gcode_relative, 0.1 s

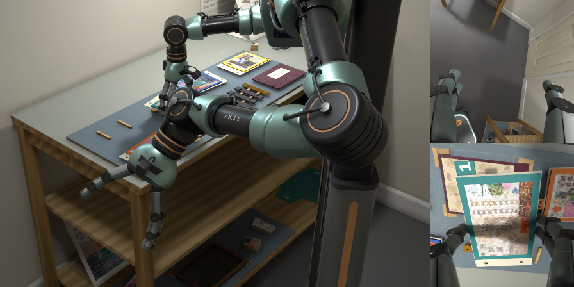R 340 -388 80, -1 0 -100, 50 86 -1, 106, tips 0 -63 146, 12 60 147, -12 60 147. L 379 409 282, 55 31 -77, 80 -44 40, 126, tips 0 75 145, 12 -74 147, -12 -74 147. Base. Camera 186 1311 1008, 2 -85 -53, -100 -3 1

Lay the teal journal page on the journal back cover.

T1 G91 G1 X-10.4 Y-4.4 Z0.0 A0.2 B0.0 C8.9 S91.5
